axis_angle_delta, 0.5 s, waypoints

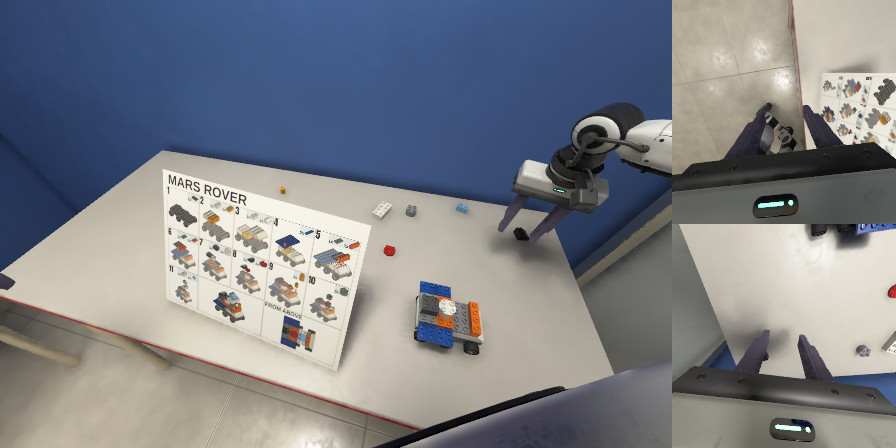R 420 -522 122, 9 -9 -99, 70 71 0, 53. L 360 329 309, 0 0 -100, 87 -50 0, 70. Base. Head -15 47. Camera 147 -21 566, 66 -18 -73, -26 -97 0

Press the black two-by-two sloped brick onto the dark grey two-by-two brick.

right position: 3.5 -8.1 -2.5; rotation: -0.07 -0.04 -1.00 37.3
left position: 0.0 0.0 -0.1; rotation: -0.13 0.99 -0.09 0.1
head: 0.1 0.0
